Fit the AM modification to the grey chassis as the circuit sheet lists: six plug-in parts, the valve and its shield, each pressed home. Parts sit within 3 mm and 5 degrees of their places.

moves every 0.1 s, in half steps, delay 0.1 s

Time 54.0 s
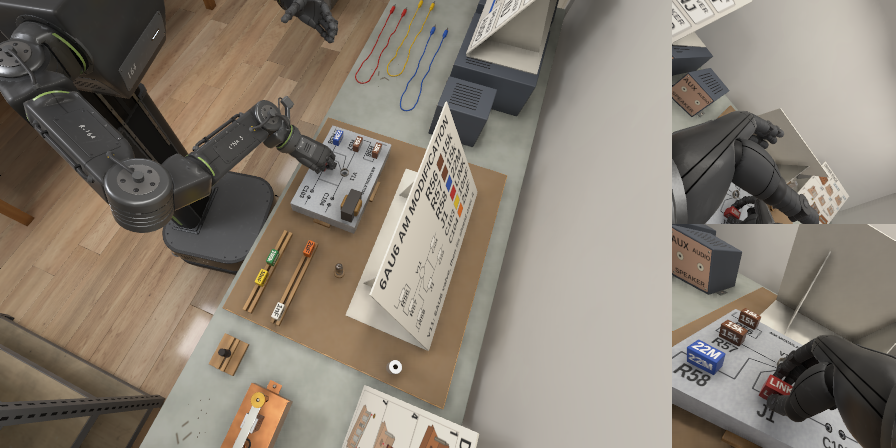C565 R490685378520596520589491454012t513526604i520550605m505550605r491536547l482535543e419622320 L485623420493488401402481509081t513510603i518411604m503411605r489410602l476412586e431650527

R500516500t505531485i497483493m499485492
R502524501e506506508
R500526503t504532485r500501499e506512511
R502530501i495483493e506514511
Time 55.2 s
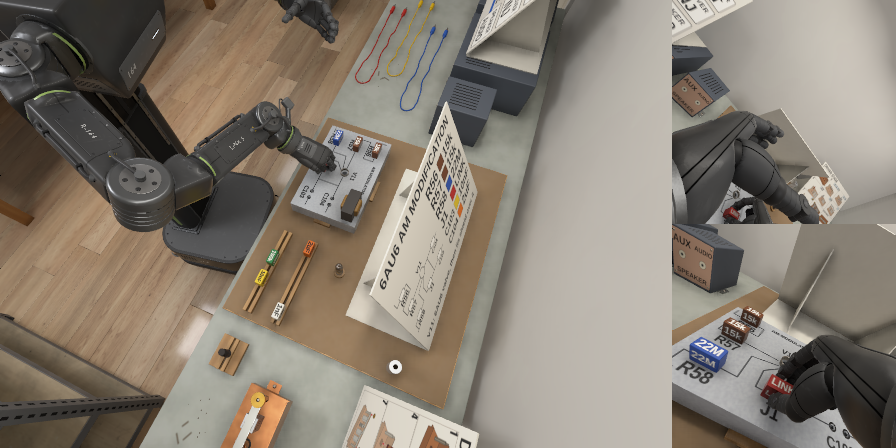C565 R490686378520596520589491455010t512527604i517550606m503550605r491536547l482535543e419623320 L485623420493488401402481509081t513510603i518411604m503411605r489410602l476412586e431650527

hold
R497494495t503524490i500486494m501488494
R497498495t501508498i500495499m501496499
Rt500499500i499500500m500501500
R497492497t500499500i498501500
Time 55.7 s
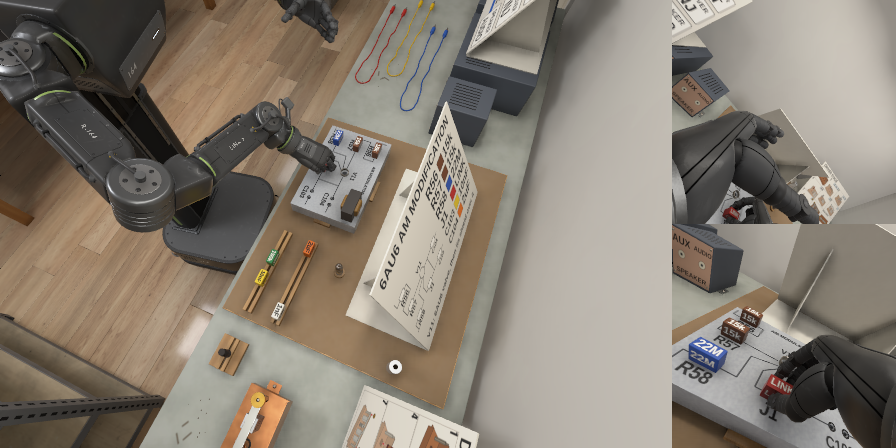C565 R490686378520596520589491455013t513526604i518550606m503551605r491536547l482535543e419623320 L485622420493488401402481509081t513510603i518411604m503411605r489410602l476412586e431649528

R497478495t499499499i499502499m499502499
R494462492t499498499i499502499m500502499
R487454475t500495500i500507500m500506500r500499501l500500501e483468477
R477454456t500490500i501511500m501511500r500500503l500499503e466464463
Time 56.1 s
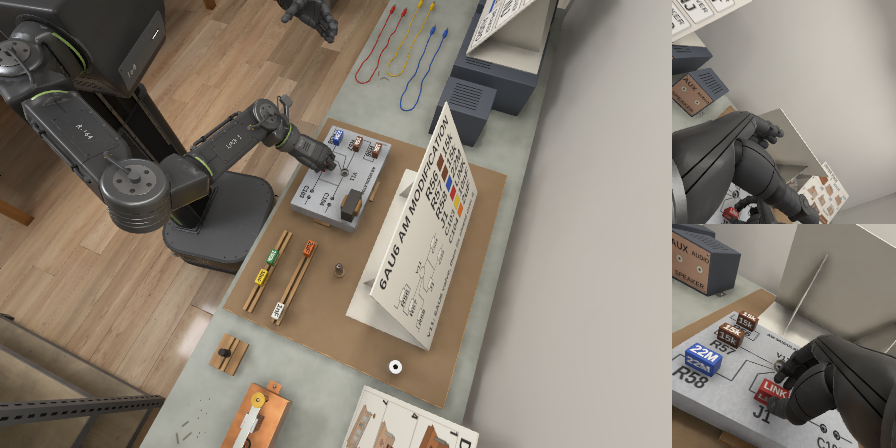C565 R489681376520596520589491454019t512523604i517554605m502554605r491536547l482535543e418620318 L485623420493488401402481509081t513510603i518411604m503411605r489410602l476412586e431649527

R464466429501498498500t501490501i502511500m502511501r500499504e439472445
R452482408500498497500t501494501r500497504l501498503e417480434
R445496392501496496500i502504500r500498503l501499503
R444504388m501501500r500499503l501499502
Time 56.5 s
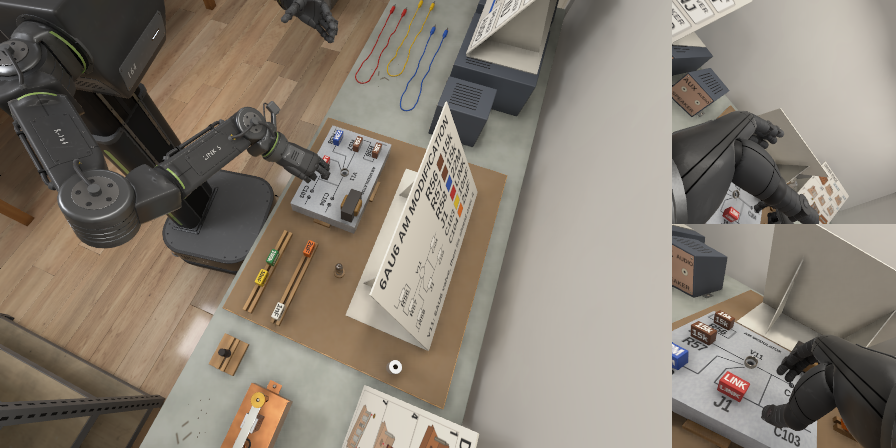C565 R482677362522596520589489456038t513514605i519564605m504565605r492533552l482533547e405616308 L485623420493488401402481509081t513510603i518411604m503411605r489410602l476412586e431650527

R442508386500496497500
R441510388500498497500r500500502l500500502
R444510388500498497500e387492463
R444508388501498496500r500500502e393488474
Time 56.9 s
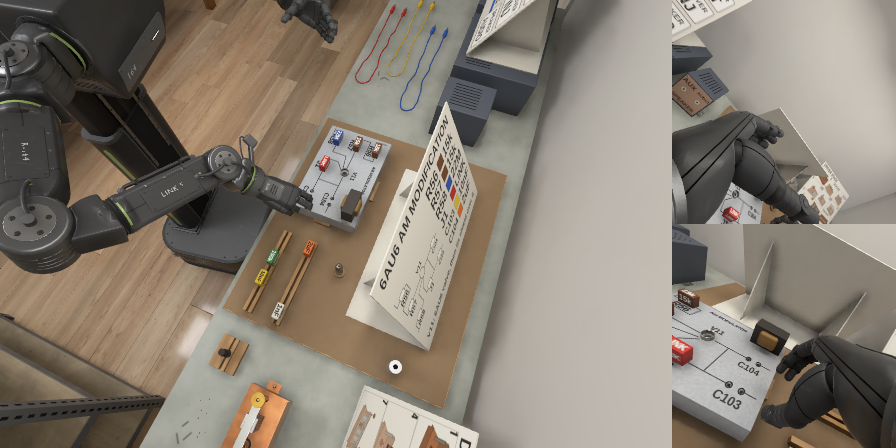C565 R473679343523595521590488457039t513514605i520565605m505565605r492533554l482533549e385616299 L485623420493488401402481509081t513510603i518411604m503411605r489410602l476412586e431650527

R444508388501496496500
R442508389
R442510389500496497500
R445510392500498494500
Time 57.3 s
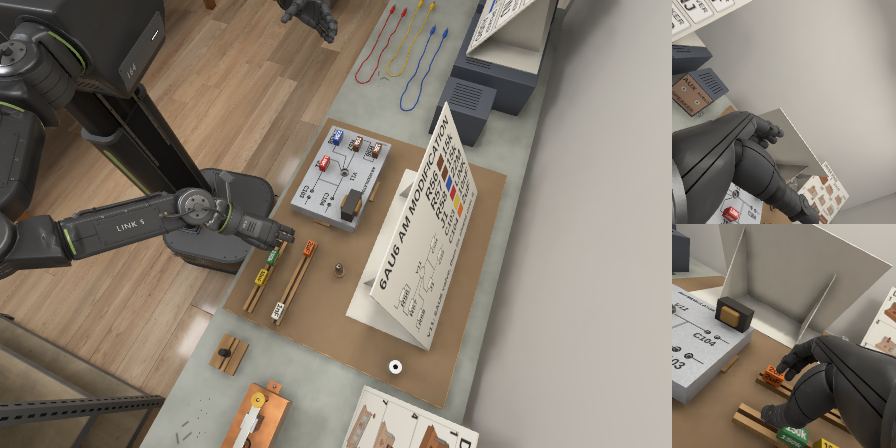C565 R463680323525594522590486459039t513514605i520565605m505565605r492533556l482533550e366614297 L485623420493488401402481509081t513510603i518411604m503411605r489410602l476412586e431649527

R450514402
R457516418500498497500
R469524441
R480528462
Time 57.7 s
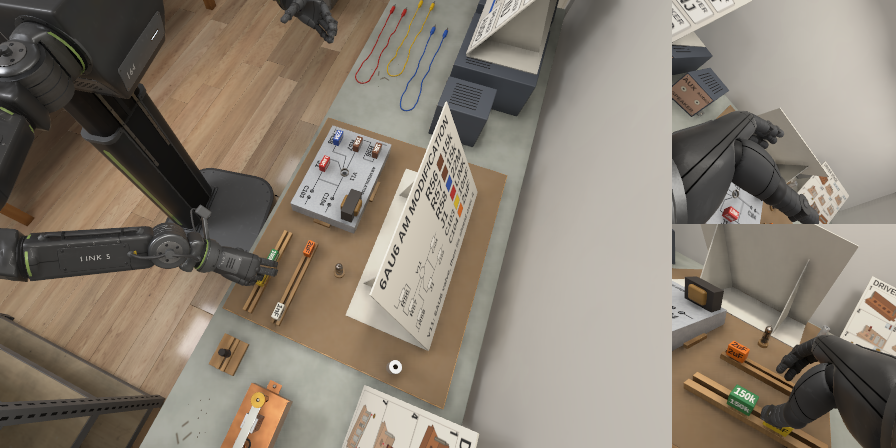C565 R455684308526594522590484460039t513514605i520565605m505565605r492533556l482533550e356614297 L485623420493488401402481509081t513510603i518411604m503411605r489410602l476412586e431650527

R490522481
hold
hold
hold
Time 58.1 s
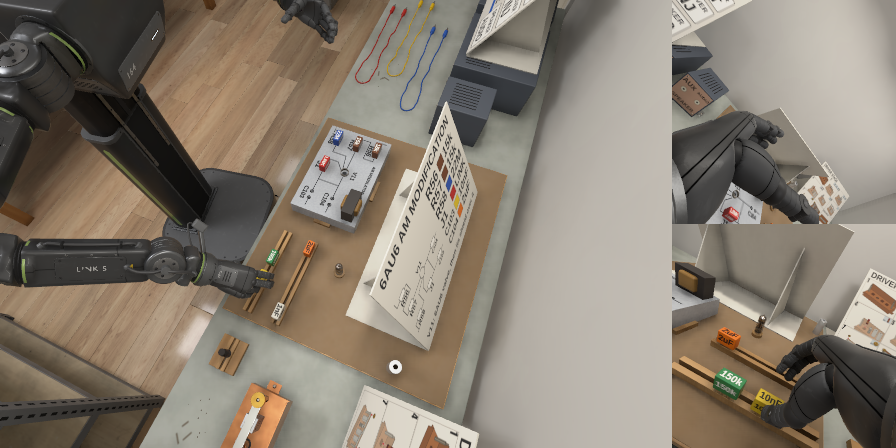C565 R454686305526594522590484460039t513514605i520565605m505565605r492533556l482533550e356614297 L485623420493488401402481509081t513510603i518411604m503411605r489410602l476412586e431650527

hold
hold
hold
R499498504
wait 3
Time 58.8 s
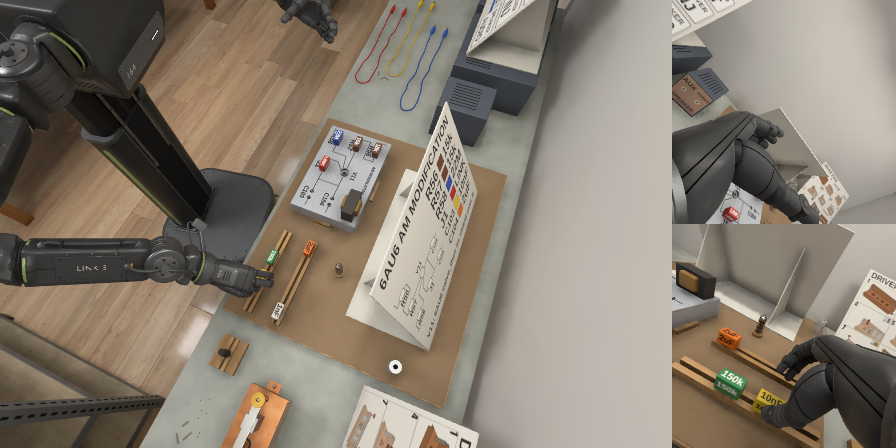C565 R454686306526594522590484460039t513514605i520565605m505565605r492533556l482533550e356614297 L485623420493488401402481509081t513510603i518411604m503411605r489410602l476412586e431650527

R499510502t500504500i500497500m500497500
R499522502t500506500i500495500m500495500
R500528503t500506500i500495500m500495500
R499528502t500506500i500495500m500495500
R497524503t500506500i500495500m500495500
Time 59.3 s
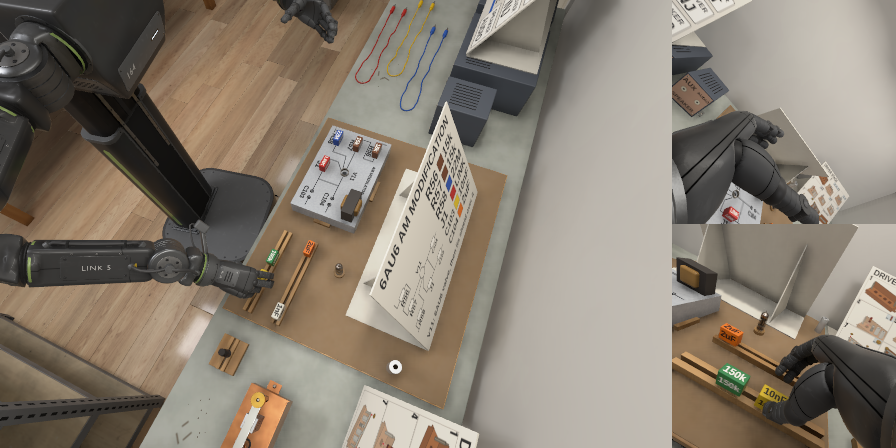C565 R455690306526594522590484460029t513519605i520560605m505560605r492533556l482533550e358615297 L485623420493488401402481509081t513510603i518411604m503411605r489410602l476412586e431650527

R497518503t500506500i500495500m500495500
Rt500505500i500495500m500495500
Rt500506500i500495500m500495500
Rt499501499i500495500m500495500
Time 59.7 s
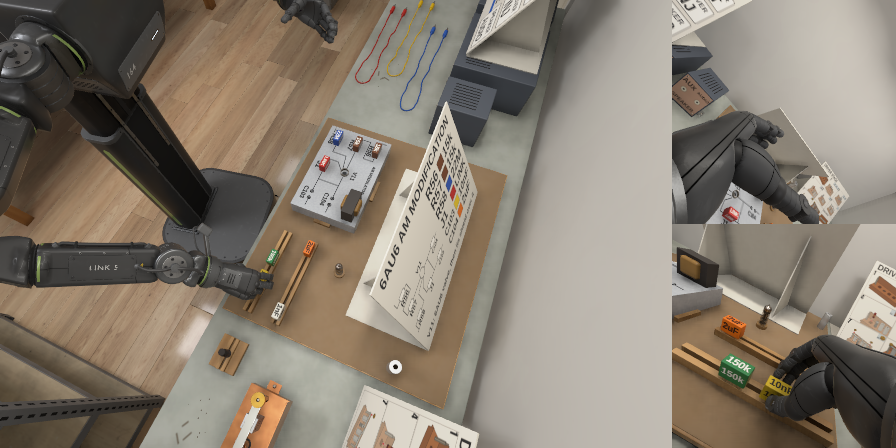C565 R454693306526594522590484460017t513525605i520554605m505554605r492533556l482533550e359616297 L485623420493488401402481509081t513510603i518411604m503411605r489410602l476412586e431650527

Ri500495500m500495500
Rt500503499i500499500m500499500
Rt500509498i499498499m500498499r500500499
Rt501515497i499497499m500497498r500500498l500500498
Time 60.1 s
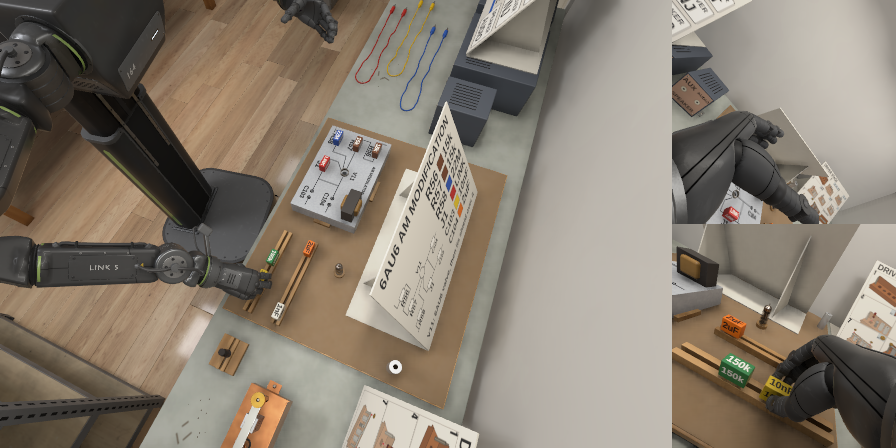C565 R454693306526594522590484460014t513525605i520551606m505551606r492533556l482533550e359616297 L485623420493488401402481509081t513510603i518411604m503411605r489410602l476412586e431650527

R499496502t501516495i499494498m500495497r500500497l501500498
R499480502t501514496m500494497
R500460503r500500498l501500498
R507438514r500500498
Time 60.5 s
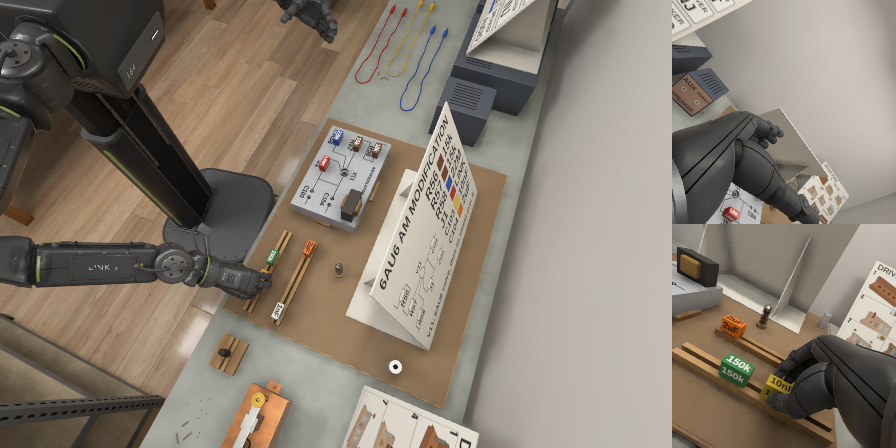C565 R454692306526594522590484460012t513527605i520552606m505551605r492533553l483533548e358615297 L485623420493488401402481509081t513510603i518411604m503411605r489410602l476412586e431650527

R514428530r500500498l500500498
R529434562
R542448589r500500498l500500498
R553468610e573496495
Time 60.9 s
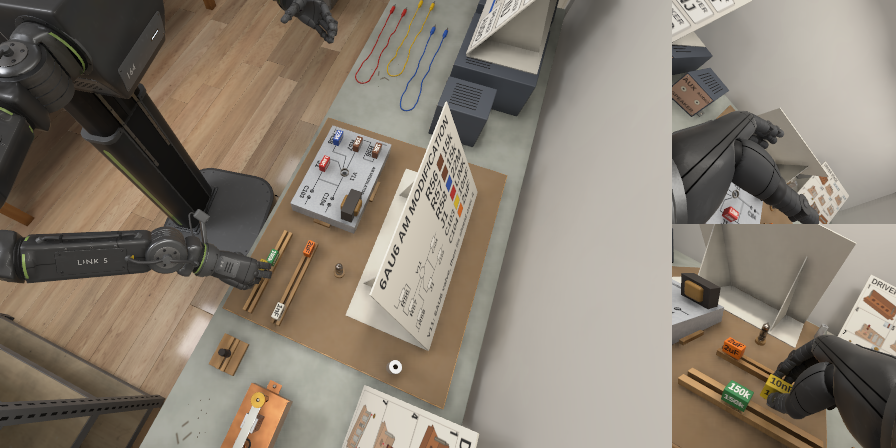C565 R458681312526594522590484460012t513527605i520552606m505551605r492533551l482533546e359614297 L485622420493488401402481509081t513510603i518411604m503411605r489410602l476412586e431650527

R558484619e595500500
R558494622r500501498l500501499e607502505
R558498622e617506514
R557500621
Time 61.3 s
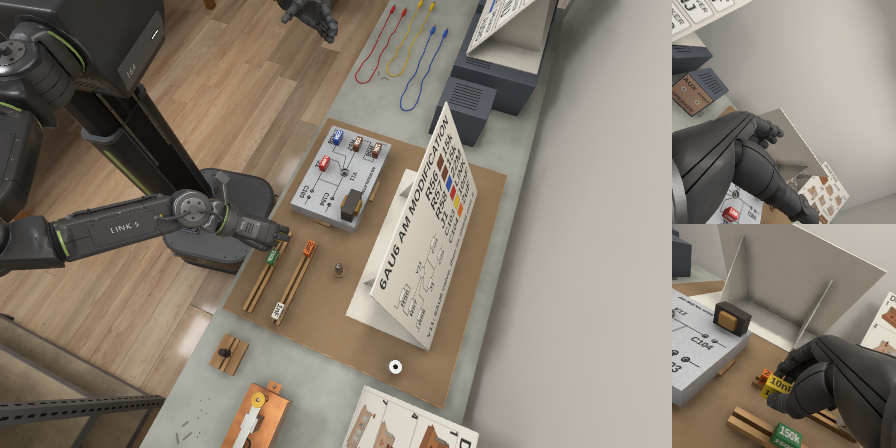C565 R468678332526594522590484460012t513527605i520552606m505551605r492534549l482533544e376614297 L485623420493488401402481509081t513510603i518411604m503411605r489410602l476412586e431649527

R555500617
R549504603r500501499l500501499
R540506585
R527514560e565514529
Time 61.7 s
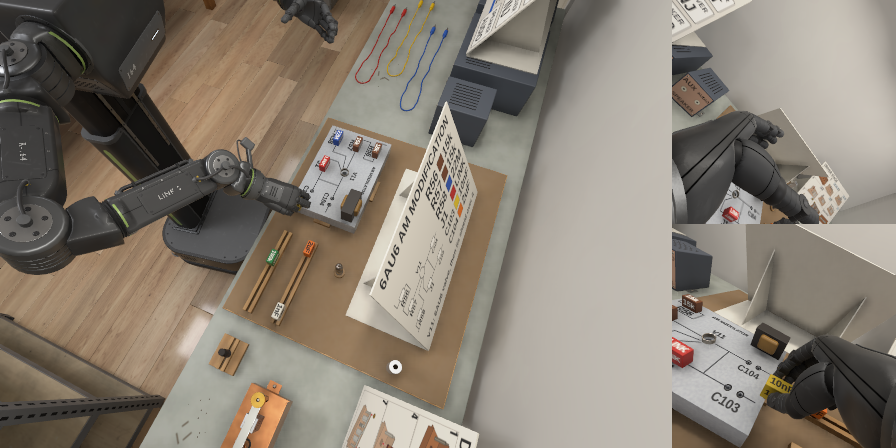C565 R478679351526594522590484460012t513527605i520552606m505551605r492535548l482534543e394617302 L485623420493488401402481509081t513510603i518411604m503411605r489410602l476412586e431650527

R517520541e546514524
R507516522r499501499e527510515
R502508510e512508508
Re504500501
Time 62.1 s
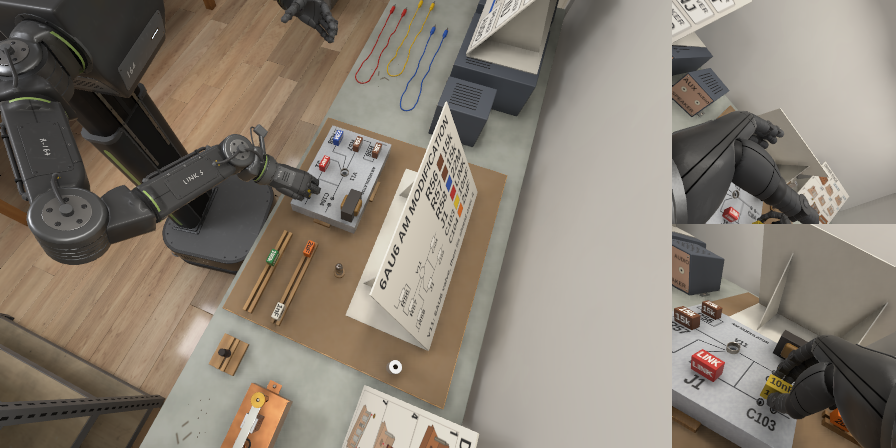C565 R481682358526594522590484460012t513527605i520552606m505551605r492535547l482535543e400619305 L485623420493488401402481509081t513510603i518411604m503411605r489410602l476412586e431649527

hold
hold
hold
R498500499504500501500
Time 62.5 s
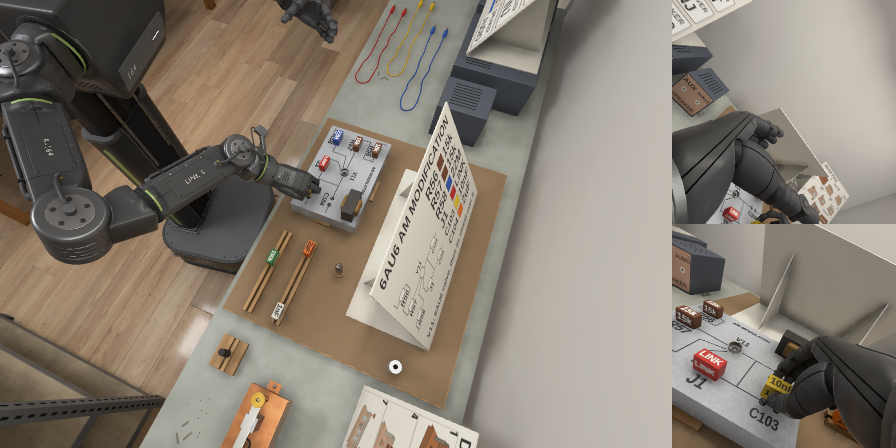C565 R481682358526594522590484460012t513527605i520552606m505551605r491536547l482535543e400618305 L485623420493488401402481509081t513510603i518411604m503411605r489410602l476412586e431650527

R497504497506500502500
R496506499
R497510500
R497512500
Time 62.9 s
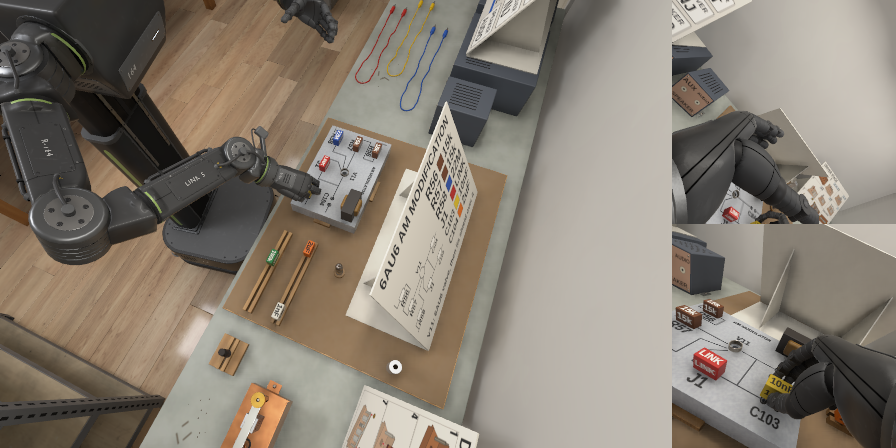C565 R481683358525594525591486460012t513527605i520552606m505551605r491536547l482535543e399619305 L485623420493488401402481509081t513510603i518411604m503411605r489410602l476412586e431650527

R499514502
R497510500
hold
hold
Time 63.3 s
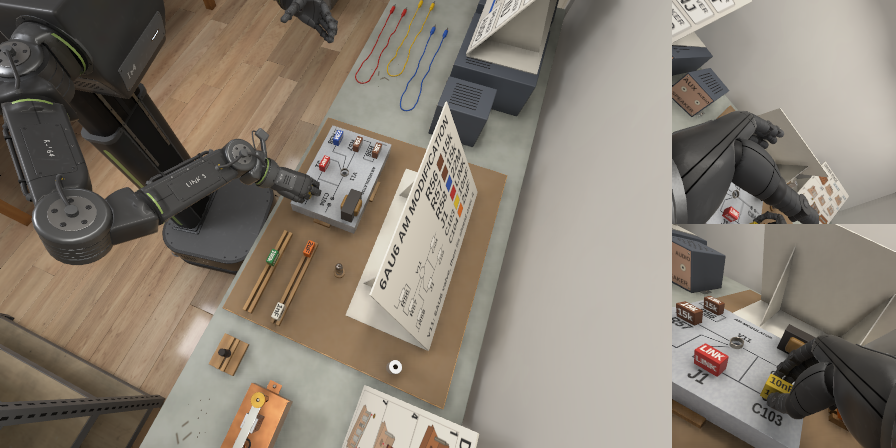C565 R481684358525594525591486460012t513527605i520552606m506551605r491536547l482535543e399620305 L485623420493488401402481509081t513510603i518411604m503411605r489410602l476412586e431650527

hold
R500508500t502520492i498490496m499491496r500500501
R500512500t504529487i497485494m499487494
R499520502
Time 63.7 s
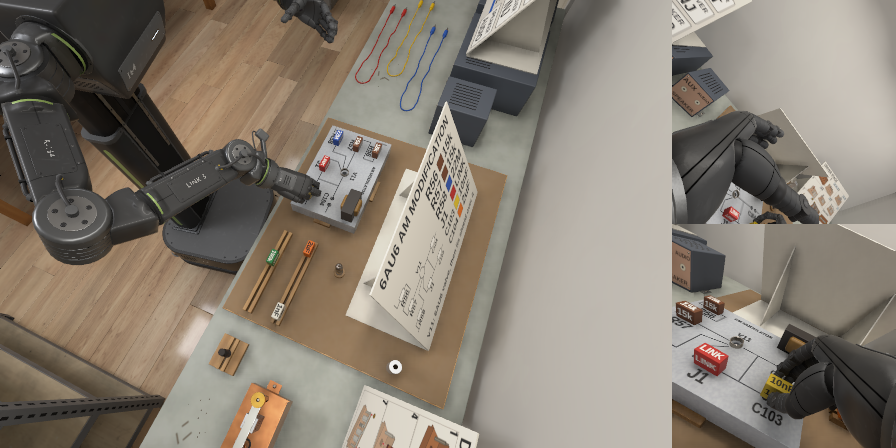C565 R481685358525594525591486460011t513528604i520552605m505551605r491536547l482535543e400620305 L485623420493488401402481509081t513510603i518411604m503411605r489410602l476412586e431650527

R500526503i498485494m499486493r500501499
R500530503t503528487
R502532501502500501500
R502526501t503529486m500487494
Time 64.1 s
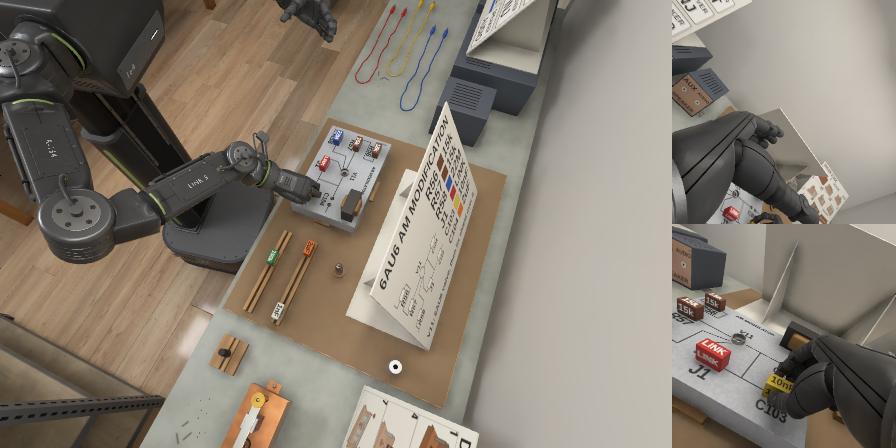C565 R481687358526593525591486460010t513528604i520551605m504551604r491536547l482535543e400621306 L484622420493488401402482509081t513510603i518411604m503411605r489410602l476412586e431650527

R502522501
R500510500
R501498498
R500494497
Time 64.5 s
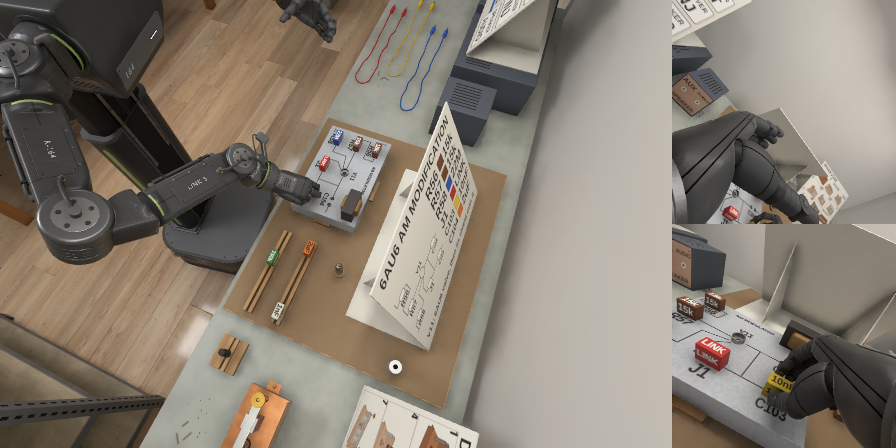C565 R481687358525593525591486460010t514529604i520552605m506551604r491536547l482535543e400621305 L485623420493488401402481509081t513510603i518411604m503411605r489410602l476412586e431650527

R498492499
hold
hold
hold
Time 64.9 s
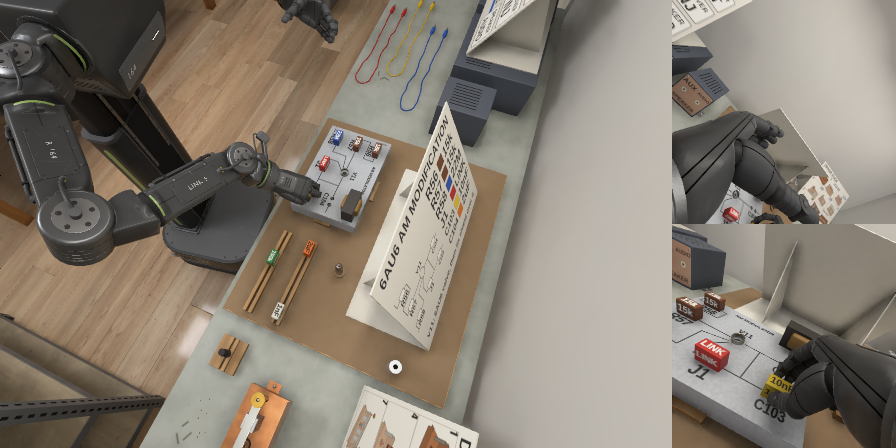C565 R481686358525594525591487460010t514528604i520551605m506551605r491536547l482535543e399621305 L485623420493488401402481509081t513510603i518411604m503411605r489410602l476412586e431650527

R498496499t501516495i499493498m499493497
R498498499t500500499i500499500m500499500
Rt500499500i500501500m500501500
R498494499t500499500i500502500m500502500
R498480499t500499500i500502500m500502500
R497464495t500499500i500503500m500503500e495478496
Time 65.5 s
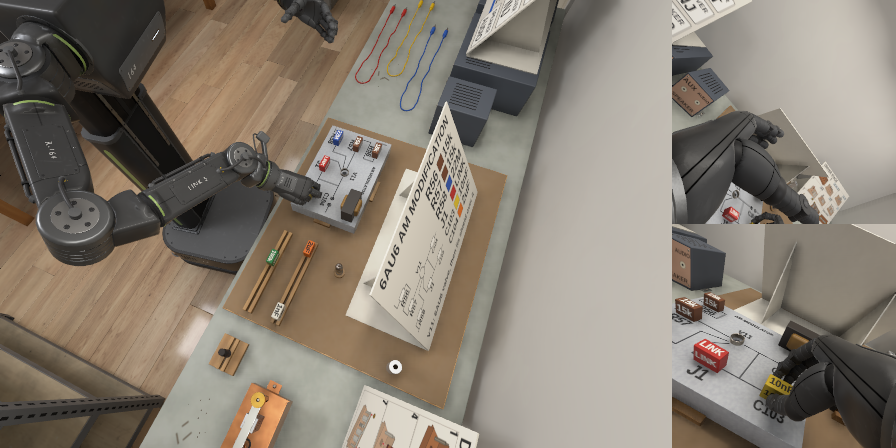C565 R481686358525593525591487460016t513525605i520553605m505553605r491536547l482535543e399621305 L485623420493488401402481509081t513510603i518411604m503411605r489410602l476412586e431650527

R497456476498500499500t500492499i500508500m500508500r500499503l500500502e485468490
R498458453494500498500t500486499i500511500m500512500l500499503
R498474429484502491500t499490500m500509500r500498506l500498505
R499492409475504486500r500500503
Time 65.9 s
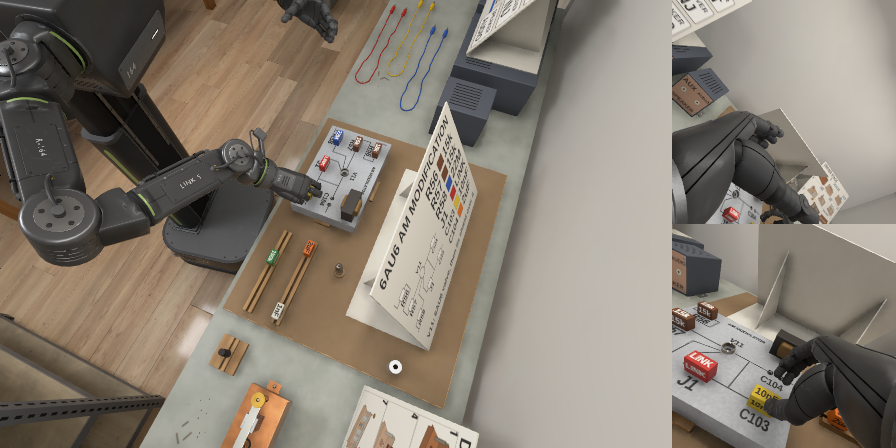C565 R481679353526594523590485460034t513515604i520562606m505562605r491535550l482534545e395616303 L485623420493488401402481509081t513510603i518411604m503411605r489410602l476412586e431649527

R498508395468506482500r500501503l500500502
R496518391468506482500t500501500r500500502l501500501
R497522400472506484500r500500502l501500501e468512491
R498526416478506486500
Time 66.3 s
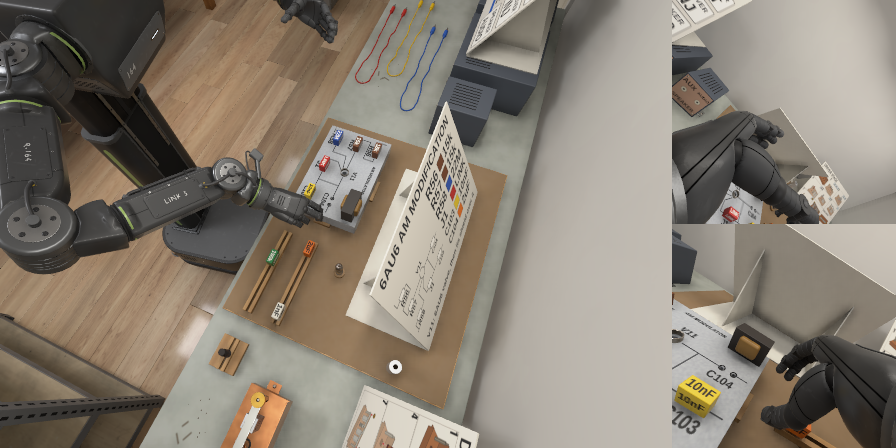C565 R481680334535593506587469462039t513513605i520565605m505565605r492535554l482533548e387618300 L485623420493488401402481509081t513510603i518411604m503411605r489410602l476412586e431649527

R498530438r500499501l500500501
R497532461493502496500l500500501
R497524479
Rr500500501
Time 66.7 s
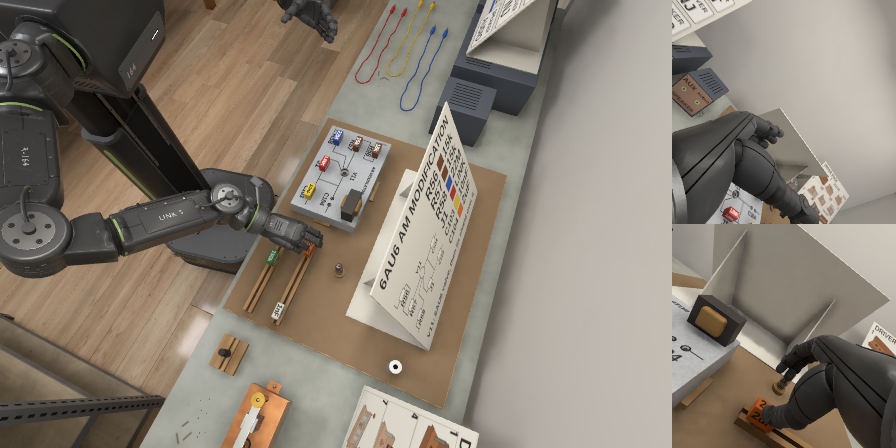C565 R481685324540592498585462463039t513514605i520565605m505565605r492534555l482533550e385620300 L485623420493488401402481509081t513510603i518411604m503411605r489410602l476412586e431649527

Rr500500501
hold
hold
R499510502t500505500i500495500m500495500
R499522504
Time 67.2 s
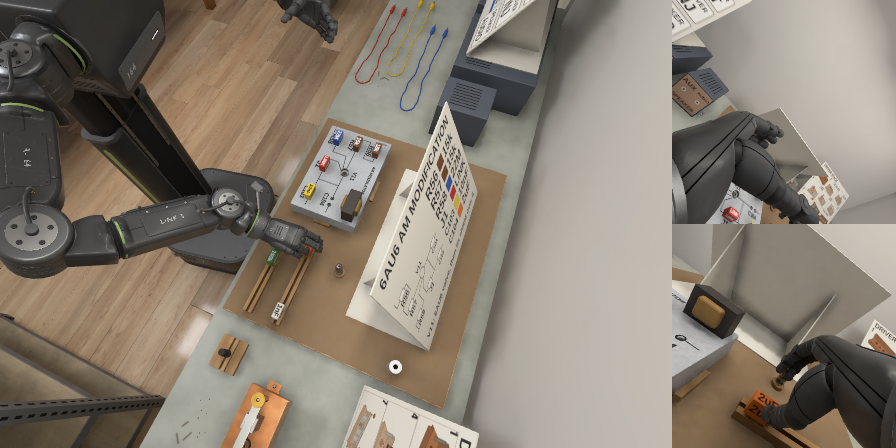C565 R481686323540592497585462463039t513514605i520565605m505565605r492534556l482533550e385620300 L485623420493488401402481509081t513510603i518411604m503411605r489410602l476412586e431649527

R499530504t500505500i500494500m500495500
R499528504t500504500i500494500m500495500
R499524502t500504500i500494500m500495500
R497518500t500504500i500494500m500495500
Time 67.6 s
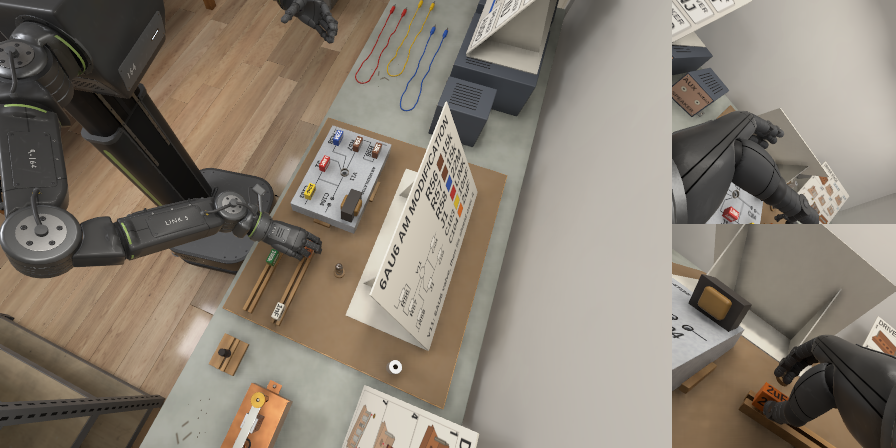C565 R481691323540592497585462463026t513519605i520557606m505558605r492534556l482533550e387623301 L485623420493488401402481509081t513510603i518411604m503411605r489410602l476412586e431649527

R497510500t500505500i500494500m500495500
Rt500505500i500494500m500495500
Rt500499500i499494500m500495500
Ri499497500m500495500
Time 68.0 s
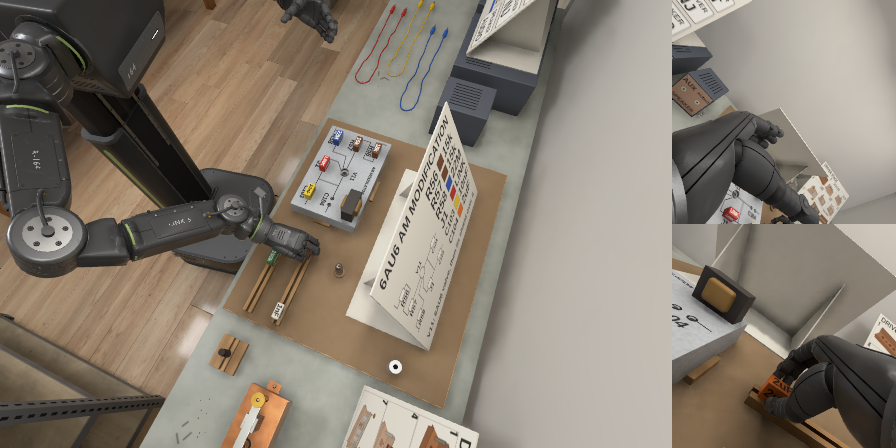C565 R481693323540592497585462463016t513523605i521551606m505552605r492534556l482533550e387624301 L485623420493488401402481509081t513510603i518411604m503411605r489410602l476412586e431649527

Ri499499500m500495500
Rt500503499i500497499m500499499
Rt500509498i500495498m500499498r500500499
R499498502t501513497i499493498m499497498r500500497l500500498
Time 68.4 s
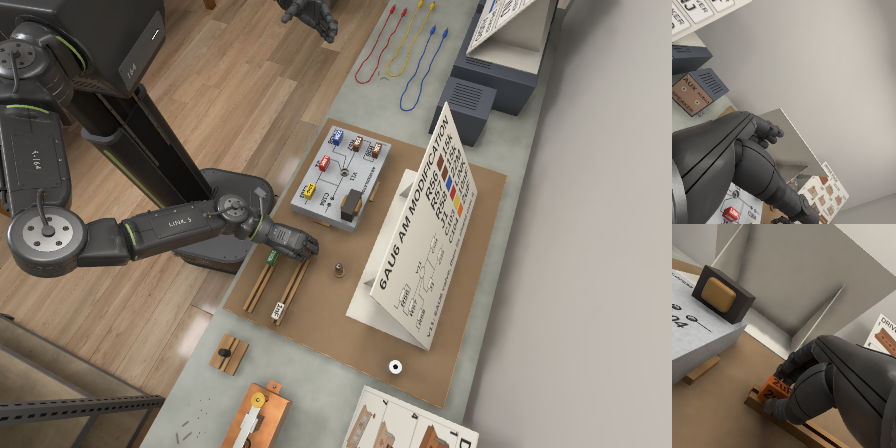C565 R481693323540592497585462463015t513522605i520549606m506549605r492534556l482533550e387624301 L485623420493488401402481509081t513510603i518411604m503411605r489410602l476412586e431649527

R499482502t501515497i499493498m499495498l501500498
R500462506t501514497
R505440515i498493497r500500498l501501498e501470496
R514428533r500500498
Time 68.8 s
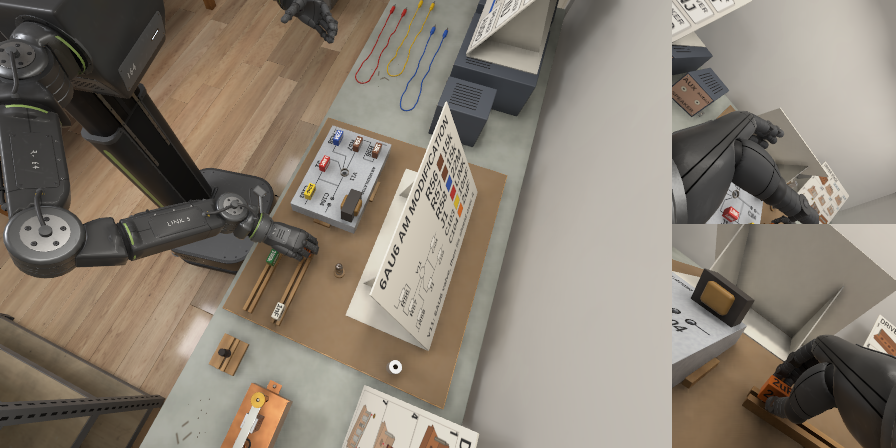C565 R481690324540592497585462463013t513523605i521548606m505549605r492534553l482533548e386621300 L485623420493488401402481509081t513510603i518411604m503411605r489410602l476412586e431649527

R526430562r500500498l500500498
R535438588
R543454606r500500498l500500498e579494531
R545468610e589494540
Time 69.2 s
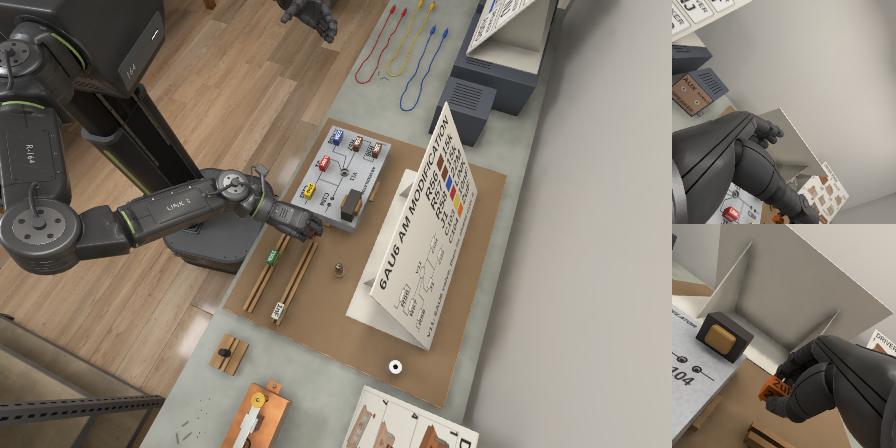C565 R486678334540592497585462463012t512523605i519548605m505549605r492534551l482533546e395618303 L485623420493488401402481509081t513510603i518411604m503411605r489410602l476412586e431649527

R541490599
R533510578r500501498l500501498
R519526551
R508534528
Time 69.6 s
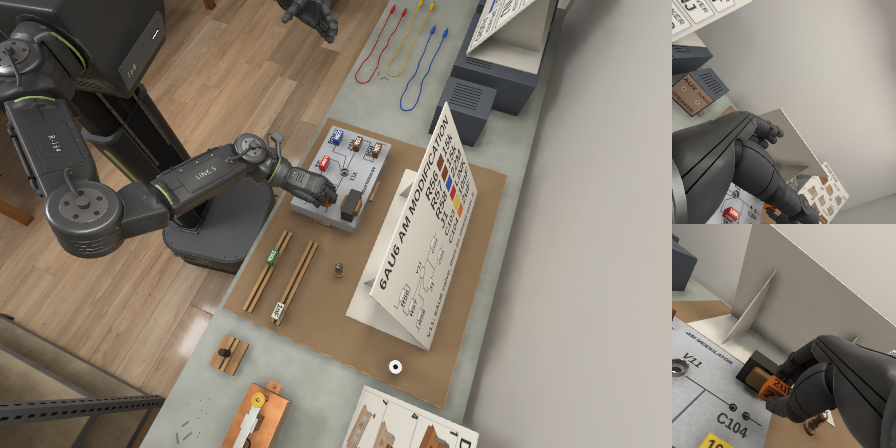C565 R494677351540592497585462463012t512523605i519548605m505549605r492534549l482534544e407620310 L485623420493488401402481509081t513510603i518411604m503411605r489410602l476412586e431649527

R499526510
Rr500501499l500501500
hold
R498500499
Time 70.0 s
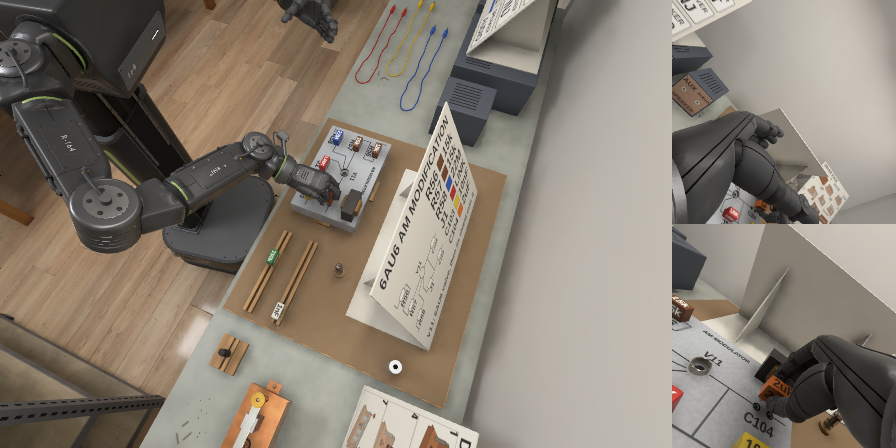C565 R494682353540592497585462463012t512523605i519548605m505549605r492536547l482535543e408622311 L485623420493488401402481509081t513510603i518411604m503411605r489410602l476412586e431649527

hold
hold
R500498500502500507500
R500498500505502515500
R501498498507502522500
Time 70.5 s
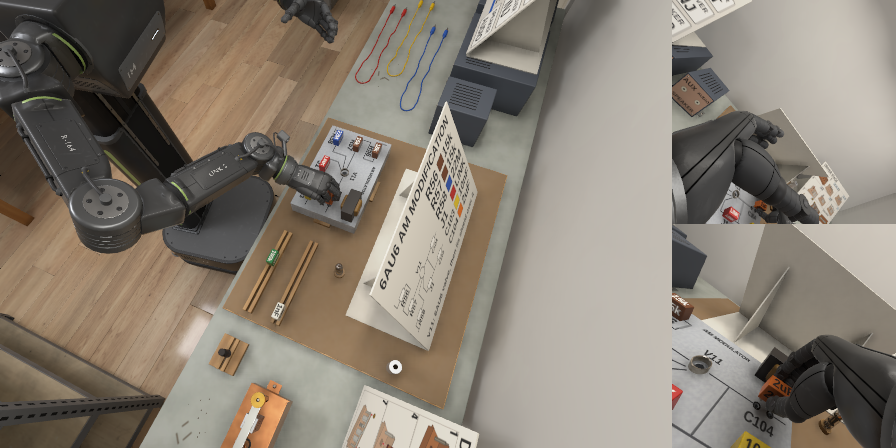C565 R494682352536593498586466462012t512523605i519548605m505549605r492536547l482535543e409621311 L485623420493488401402481509081t513510603i518411604m503411605r489410602l476412586e431649527

R501502498507502522500
R501506498505502515500e512488508
R500510500
R497514500
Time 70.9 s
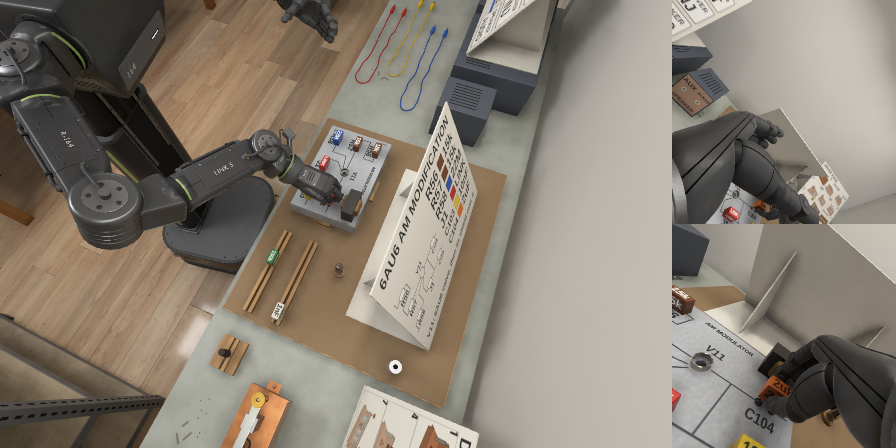C565 R495683352527596501588476460012t512523605i519548605m505549605r492536547l482535543e410619312 L485623420493488401402481509081t513510603i518411604m503411605r489410602l476412586e431649527

R497516500
R497510500
hold
R498506499
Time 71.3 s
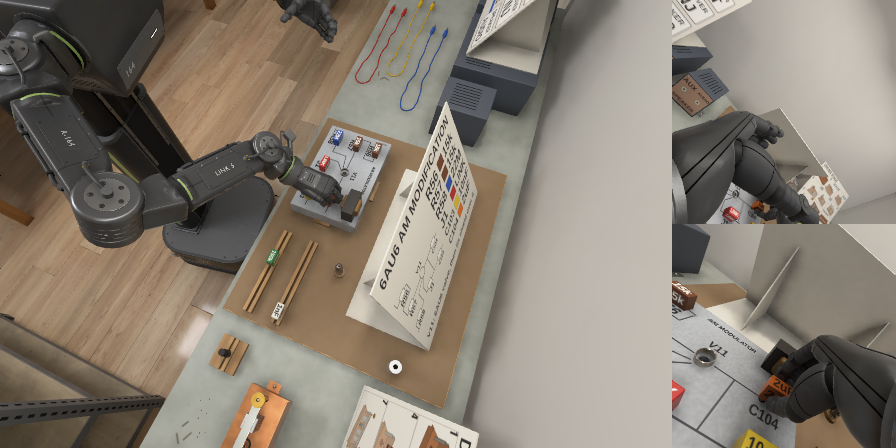C565 R494684353527596501588476460012t512524605i519548605m505548605r492536547l482535543e411620312 L485623420493488401402481509081t513510603i518411604m503411605r489410602l476412586e431649527

hold
hold
R498508499t501516495i499492498m500494498
R498514499t502525490i498488495m500490495
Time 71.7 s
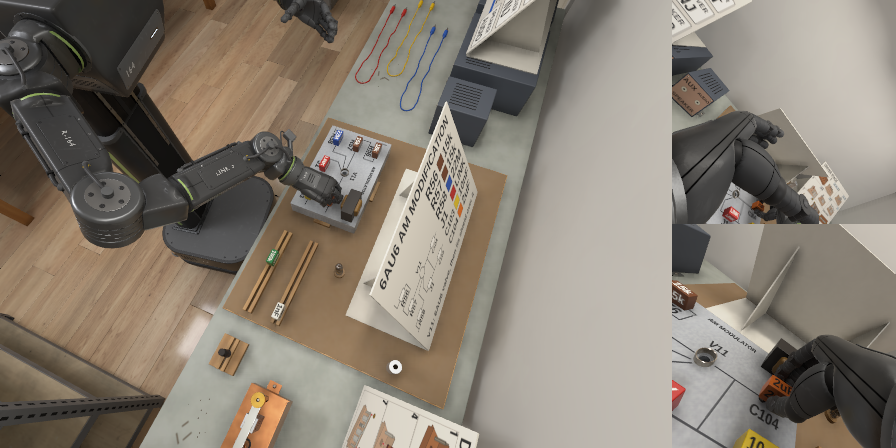C565 R494685353527596501588476460012t512524605i519548605m505549605r492536547l482535543e411620312 L485623420493488401402481509081t513510603i518411604m503411605r489410602l476412586e431649527

R500522500t503529487i498485494m500488494
R501528498m499487493
R501532498
R503532497m498488494
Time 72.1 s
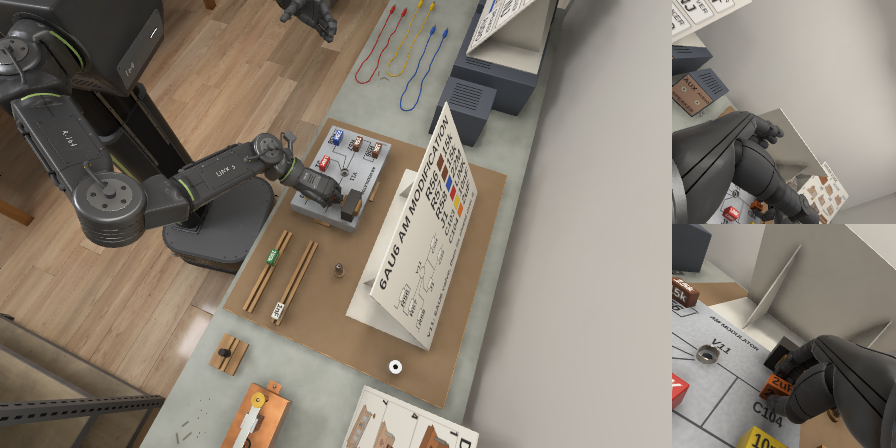C565 R494686353527596501588476460010t513525604i522548605m505548604r492536547l482535543e411622313 L484622421493488401402482509081t513510603i518411604m503411605r489410602l476412586e431649527

R503530497
hold
R503512497
R501500498e501492498
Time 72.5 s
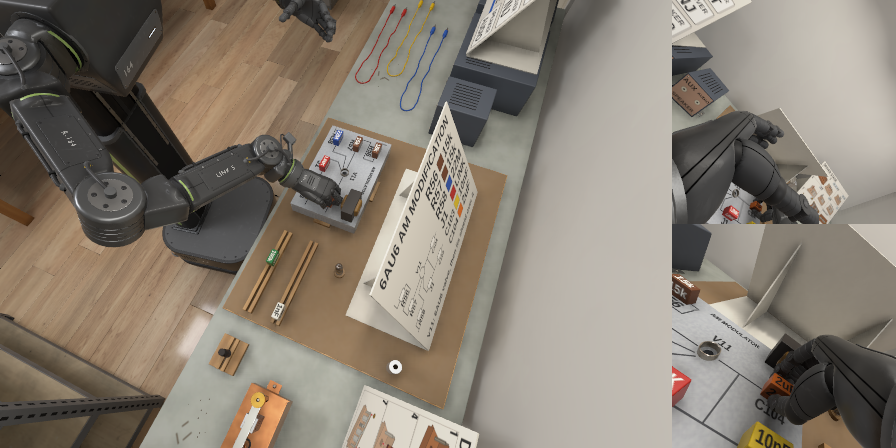C565 R494687353528596501588475460010t512526603i522548606m504548604r492536547l482535543e411622313 L484622421493488401402482509081t513510603i518411604m503411605r489410602l476412586e431649527

R500496497e501490498
R500494497
R500494497
hold
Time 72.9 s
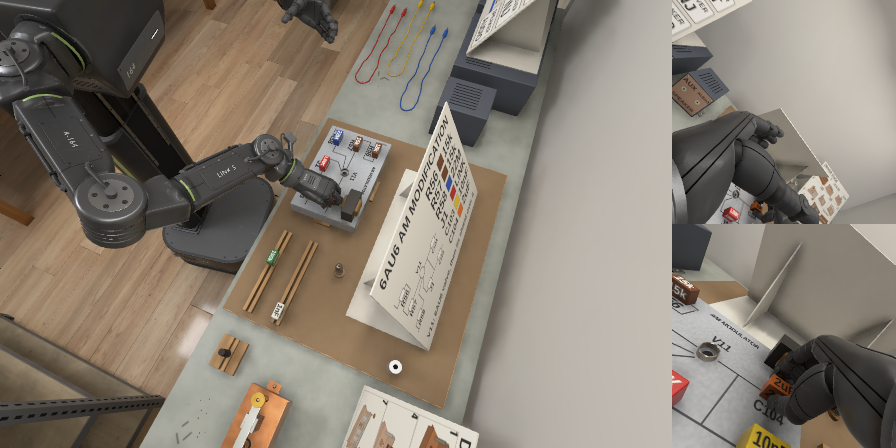C565 R494687353527596501588476460011t512525604i522548606m504548605r492536547l482535543e411621312 L485623420493488401402481509081t513510603i518411604m503411605r489410602l476412586e431649527

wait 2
R500498500t501515495i497493497m500494497
R500500500t499500500i500499500m500499500
R500498500t500499500i500501500m500501500
R498494499t500499500i501502500m500502500
R498482499t500499500i500502500m500503500
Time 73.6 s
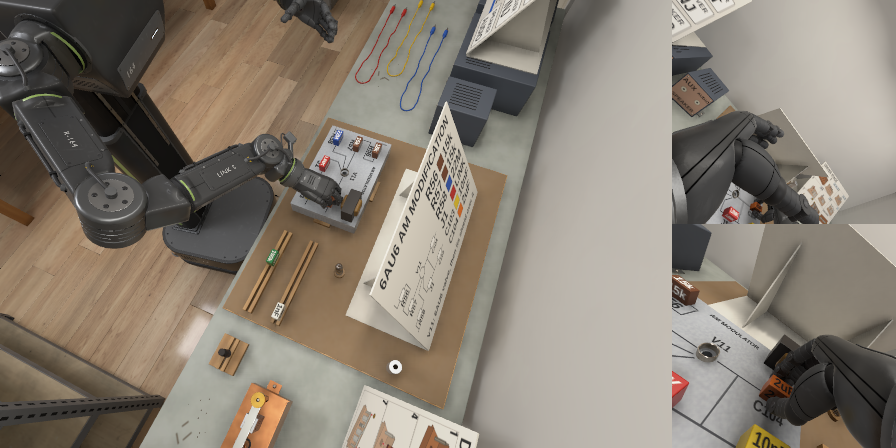C565 R494686353527596501588476460014t512522604i522550606m504549605r492536547l482535543e411621313 L485623420493488401402481509081t513510603i518411604m503411605r489410602l476412586e431649527

R498468499t500498500i500503500m500504500
R498452499t500495500i499508500m500509500r500500502l500498502
R498448499t501496500m501509500r500499503l500499502
R497460500t501499500i498505499m501505500r500498504l501498505
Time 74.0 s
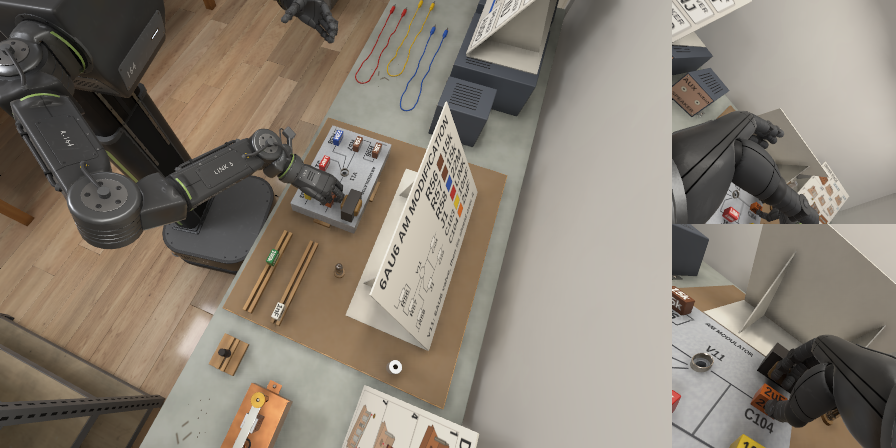C565 R494680352527596501588476460026t512518604i522556606m504557605r492535549l481534544e410618311 L485623420493488401402481509081t513510603i518411604m503411605r489410602l476412586e431649527

Rt500502500r500499505l500499503
Rt500503500i499500500m500499500
Rr500500503l500500501
Rl501499502
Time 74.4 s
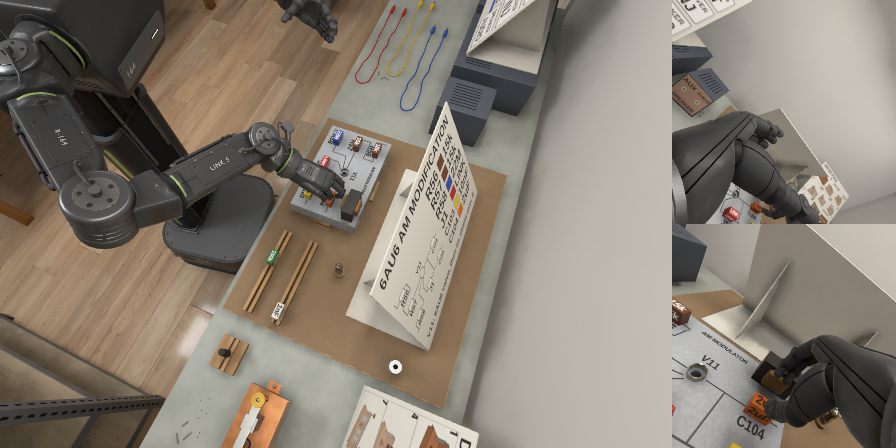C565 R494677352527596501588476460025t513521604i520558605m505557605r492534554l482533548e409617311 L485623420493488401402481509081t513510603i518411604m503411605r489410602l476412586e431649527

Rr500500502
Rl500500501
Rl500500501
R498500499l500501501
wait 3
R497488485t500497500i500503500m500504500
